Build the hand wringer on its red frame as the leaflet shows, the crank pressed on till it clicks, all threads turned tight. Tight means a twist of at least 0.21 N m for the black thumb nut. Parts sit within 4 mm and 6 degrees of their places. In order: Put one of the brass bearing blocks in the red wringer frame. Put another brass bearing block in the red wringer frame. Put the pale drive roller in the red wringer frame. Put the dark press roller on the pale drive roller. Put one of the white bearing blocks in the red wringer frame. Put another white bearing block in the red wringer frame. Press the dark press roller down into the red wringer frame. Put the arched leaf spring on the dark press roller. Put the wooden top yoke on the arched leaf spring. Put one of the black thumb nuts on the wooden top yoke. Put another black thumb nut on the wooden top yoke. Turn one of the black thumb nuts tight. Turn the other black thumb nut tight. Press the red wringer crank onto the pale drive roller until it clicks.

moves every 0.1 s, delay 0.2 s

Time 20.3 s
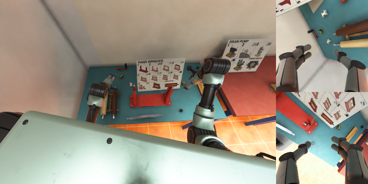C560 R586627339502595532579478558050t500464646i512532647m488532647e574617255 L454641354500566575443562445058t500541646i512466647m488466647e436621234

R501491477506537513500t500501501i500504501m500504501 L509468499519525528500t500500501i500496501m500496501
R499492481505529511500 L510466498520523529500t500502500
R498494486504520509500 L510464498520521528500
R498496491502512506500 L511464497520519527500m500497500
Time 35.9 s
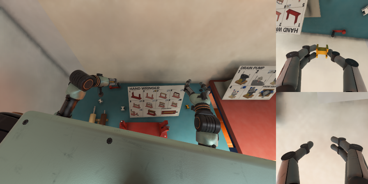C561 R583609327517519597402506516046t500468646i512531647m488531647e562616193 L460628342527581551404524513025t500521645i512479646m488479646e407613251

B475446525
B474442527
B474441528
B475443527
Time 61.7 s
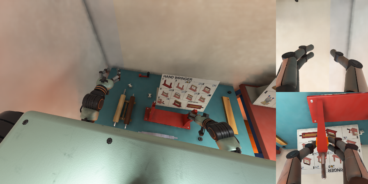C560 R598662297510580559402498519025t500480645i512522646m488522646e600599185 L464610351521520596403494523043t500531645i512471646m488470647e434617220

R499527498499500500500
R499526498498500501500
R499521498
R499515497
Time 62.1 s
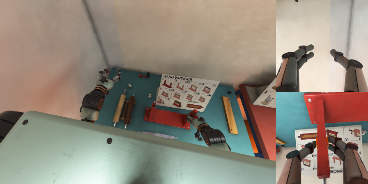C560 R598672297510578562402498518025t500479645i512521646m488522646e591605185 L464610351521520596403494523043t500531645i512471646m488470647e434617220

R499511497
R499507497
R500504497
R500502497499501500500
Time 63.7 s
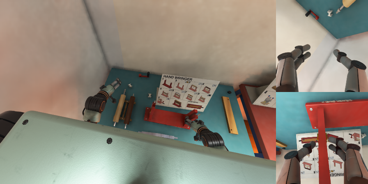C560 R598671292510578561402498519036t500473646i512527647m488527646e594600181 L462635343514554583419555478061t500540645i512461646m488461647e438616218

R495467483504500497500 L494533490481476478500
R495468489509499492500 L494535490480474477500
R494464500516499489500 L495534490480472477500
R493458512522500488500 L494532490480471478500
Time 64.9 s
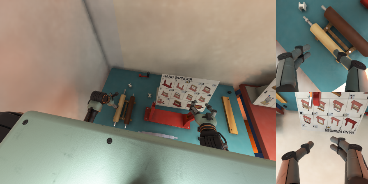C560 R590622309528535590404514524044t500469646i512530647m488530646e570607179 L457678330517595525563509423061t500540645i512461646m488461647e427620240

R487478533510494503500 L502511497478471490500
R492484523508496503500 L502508497480475492500
R496490512505497502500 L501506498484480493500
L501503498488486495500
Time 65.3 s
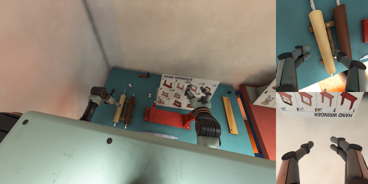C560 R584612324520523595402508518044t500469646i512530647m488530646e562615191 L458683328526596505587479455061t500540645i512461646m488461647e426621247

R500499499 L501501498493492498500
R500500498
hold
hold
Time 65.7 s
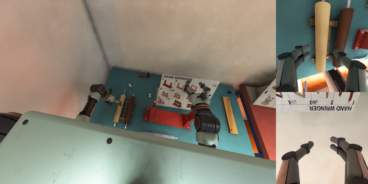C560 R582610328517519597401506516044t500469646i512530647m488530646e561616194 L458686327533594493592466482061t500540645i512461646m488461647e425620254

hold
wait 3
R501500498
hold
hold
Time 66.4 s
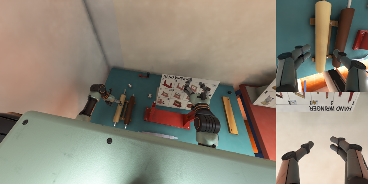C560 R582610328517519597401506516044t500469646i512530647m488530646e562616194 L458686327533594493592466481061t500540645i512461646m488461647e425620254

L501507498500500499500
L502515497
L504517497
L505515498501500500500
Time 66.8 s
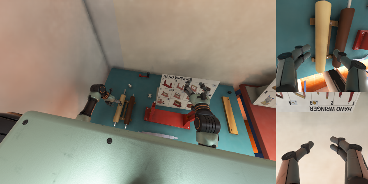C560 R582610328517519597401506516044t500469646i512530647m488530646e562616194 L459687327534594493592466481061t500540645i512461646m488461647e425620254

L506515499
L505514498
L505512498
L503509498
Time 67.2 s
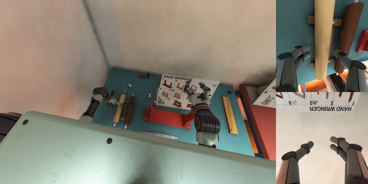C560 R583610328517519597401506516044t500469646i512530647m488530646e562616194 L461694327534594493592465481061t500540645i512461646m488461647e428621254

L502504499
hold
R500499499
hold
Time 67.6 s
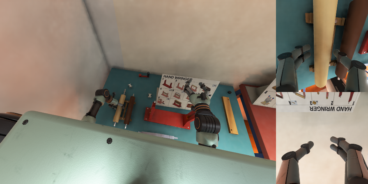C560 R582610328517519597401506516044t500469646i512530647m488530646e562616194 L462699326534594494592465481061t500540645i512461646m488461647e431622254

hold
L500500499t500495500i500505500m500505500
L500501499
Lt500495500i500505500m500505500
Lt500495500i500505500m500505500
Lt500495500i500505500m500505500
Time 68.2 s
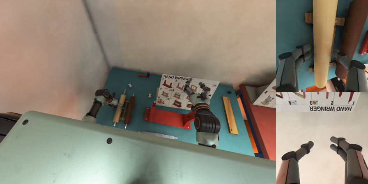C560 R583610328517519597401506516044t500469646i512530647m488530646e562616194 L462699326534594494592466481055t500537645i512464646m488464647e431622254

Lt500495500i500505500m500505500
Lt500495500i500505500m500505500
Lt500501500i500505500m500505500
Lt500499500i500501500m500501500
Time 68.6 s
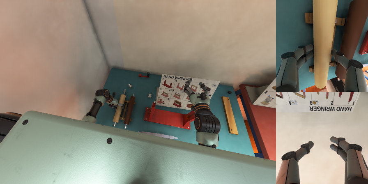C560 R583610328517519597401506516044t500469646i512530647m488530646e562616194 L462699326534594494592466481045t500531645i512469647m488469647e431622254

Lt500485496i500510498m500511497
Lt500469488i500520493m500521493
L500498499t500461481i500529489m500530489
L500491499i500529489m500530489
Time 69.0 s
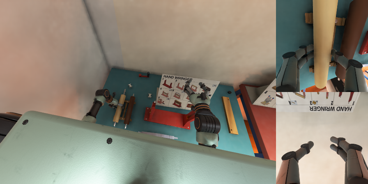C560 R583610328517519597401506516044t500469646i512530647m488530646e562616194 L462699326534594494592466481041t500530645i512472647m488472647e431622254

L500482499t500463482i500531488m500531488
L500472500501502501500
L500464501503505502500
L500457506510514504500
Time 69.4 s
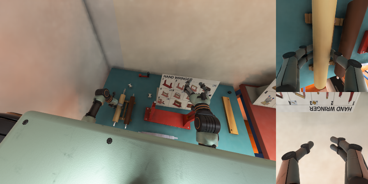C560 R583610328517519597401506516044t500469646i512530647m488530646e562616194 L462696326534594494592466481038t500527644i512472646m488472646e430621253

L499453510515523506500
L498449511517526507500
L498445510517526508500
L498441509517526509500
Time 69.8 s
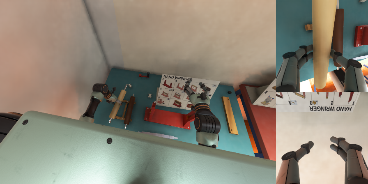C560 R583610328517519597401506516044t500469646i512530647m488530646e562616194 L462679329527596500588475459038t500527644i512472646m488472646e429621251

L499440507517525509500
L501439506517525509500
L502440506517526510500
L504441507518526510500
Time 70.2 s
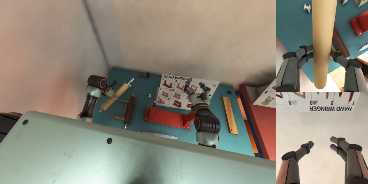C560 R583610328517519597401506516044t500469646i512530647m488530646e562616194 L461655334518597517566501425038t500527644i512472646m488472646e429621251

L506446508517525510500
L507454507515523509500
L507463507513520508500
L505471505511516507500
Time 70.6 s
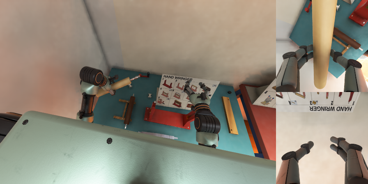C560 R583610328517519597401506516044t500469646i512530647m488530646e562616194 L462630337514592536531530410038t500527644i512472646m488472646e435622255

L503480503508511505500
L502490501504506503500
L501496499
L500498498
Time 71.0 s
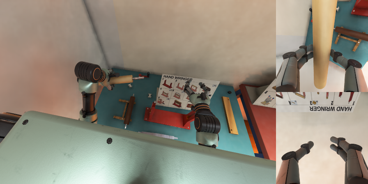C560 R582610328517519597401506516044t500469646i512530647m488530646e562616194 L464618340514587547505546412038t500527644i512472646m488472646e441622258

hold
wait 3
L500498497
hold
hold
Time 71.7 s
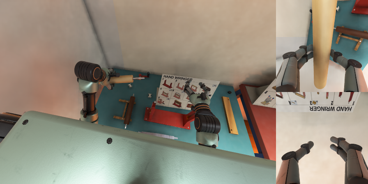C560 R583610328517519597401506516044t500469646i512530647m488530646e562616194 L464618341514587547503547412038t500527644i512472646m488472646e442622258

hold
B499498500
B499491500
B499482500
B498472500
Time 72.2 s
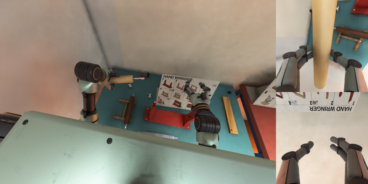C560 R583610328517519597401506516044t500469646i512530647m488530646e562616194 L465618340514587547503547412038t500527644i512472646m488472646e442622258

B497463500
R506500497 B496455500
B496449500
B495442500
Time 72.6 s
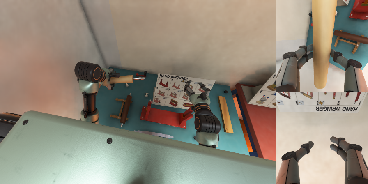C561 R583610327517519597401506516044t500469646i512530647m488530646e565616193 L465618340515587547503547412038t500527644i512472646m488472646e445622257

B495437500
B495434500
B495432500
B494431500
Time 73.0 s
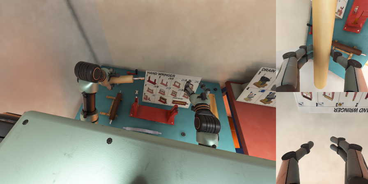C560 R583610328517519597401506516044t500469646i512530647m488530646e563616194 L465618340515587547503547412038t500527644i512472646m488472646e443622258

B494431500
B495434500
B496438500
B496440500
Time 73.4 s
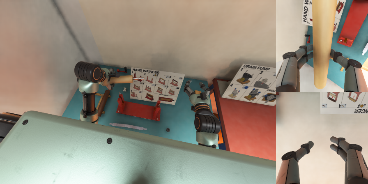C560 R582610328517519597401506516044t500469646i512530647m488530646e562616194 L464618340514587547503547412038t500527644i512472646m488472646e442622258

B496447500
B496455500
B497462500
Lt500464483 B498471500
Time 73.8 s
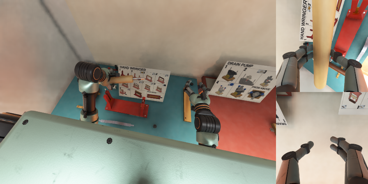C560 R582610328517519597401506516044t500469646i512530647m488530646e561616194 L464618341514587547503547412038t500527644i512472646m488472646e441622258

L496498499 B498480500
L496498500500500499500 B499489500
hold
hold
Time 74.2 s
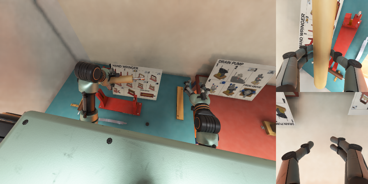C560 R582610328517519597401506516044t500469646i512530647m488530646e560616195 L464618341514587547503547412038t500527644i512472646m488472646e440623258

hold
hold
hold
hold
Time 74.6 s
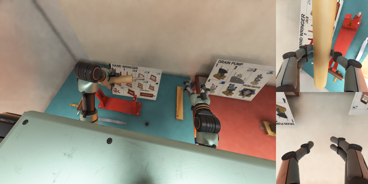C561 R583610328517519597401506516044t500469646i512530647m488530646e563616194 L465618341515587547503547412038t500527644i512472646m488472646e442622258

hold
hold
hold
L498508494498503503500
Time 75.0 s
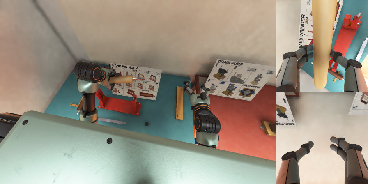C560 R582610328517519597401506516044t500469646i512530647m488530646e562616194 L464618341515587547503547412038t500527644i512472646m488472646e441622258

L497520489497506506500
L496528486496508507500
L495530485495508507500
L495528487495508507500
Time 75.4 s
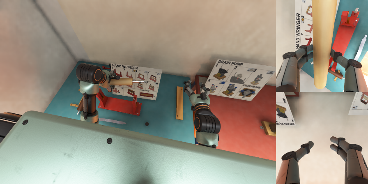C561 R583610328517519597401506516044t500469646i512530647m488530646e562616194 L464623338513589544497545411038t500527644i512472646m488472646e442623254

L497521490497507505500
L498510494499504503500
L499501497
hold
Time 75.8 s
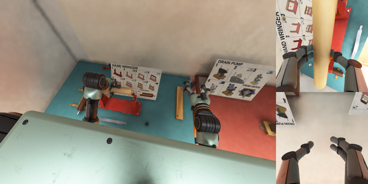C560 R583610328517519597401506516044t500469646i512530647m488530646e562616194 L462635334509592537483538409038t500527644i512472646m488472646e443623246

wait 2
L500497498
L500498498
L500505498
L500512498
L500513498
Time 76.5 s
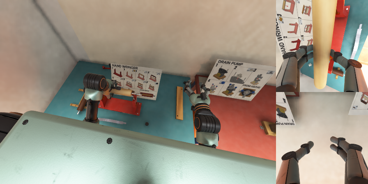C560 R583610328517519597401506516044t500469646i512530647m488530646e562616194 L462636333509593537481538409038t500527644i512472646m488472646e443623245

L500509498
L500506498
L500504498
hold
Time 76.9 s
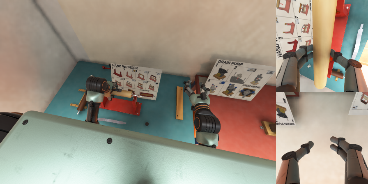C560 R583610328517519597401506516044t500469646i512530647m488530646e562616194 L462642333508593537481538409038t500527644i512472646m488472646e442623242

hold
hold
hold
L500506499
L499515499
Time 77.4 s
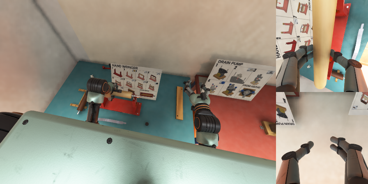C560 R583610328517519597401506516044t500469646i512530647m488530646e562616194 L462644333508593537481538409038t500527644i512472646m488472646e442622241

L499523498
L500528498500500500500
L500531498
L500530499
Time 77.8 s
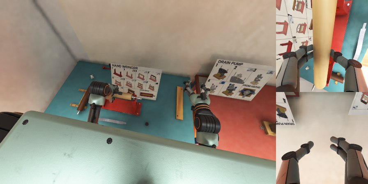C560 R583610328517519597401506516044t500469646i512530647m488530646e562616194 L462652333508593536481537409038t500527644i512472646m488472646e442622238

L500530499
L500529498
L500524498
L500520498
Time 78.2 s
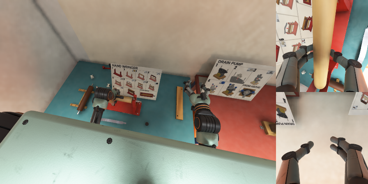C560 R583610328517519597401506516044t500469646i512530647m488530646e562616194 L462667333508593536481537409038t500527644i512472646m488472646e441622235

L500512498
L500506499
L500503499
L500501499
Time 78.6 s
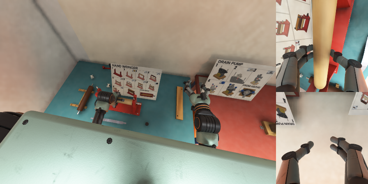C560 R583610328517519597401506516044t500469646i512530647m488530646e562616194 L462676333508593536481537409038t500527644i512472646m488472646e441621234

hold
Lt500464484i500531487
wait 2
L499499498t500481494i500517495m500517495
Lt500499500i500500501m500500501
L499498498t500501500i500498500m500499500
L499497497t500502500i500497500m500497500
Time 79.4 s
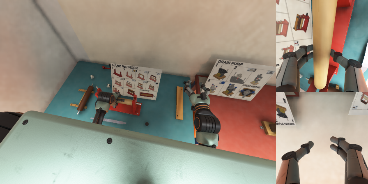C560 R583610328517519597401506516044t500469646i512530647m488530646e562616194 L462677333508593537482538409038t500528645i512472646m488472646e441621234

L499489494t500503499i500497499m500497499
L498478491t500508500i500493500m500492500
L497469488499502501500t500509500i500492500m500491500
L495462490499507504500t500507501m500493500
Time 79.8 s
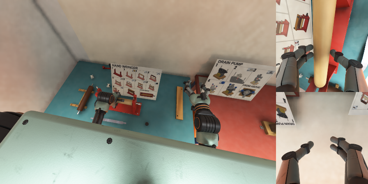C560 R583610328517519597401506516044t500469646i512530647m488530646e562616194 L461674332508593537481537409044t500530645i512469646m488469647e441621233

L492459509499519509500m500497500
L488457531500532514500
L486456544502538516500t500501500
L483457548503539515500
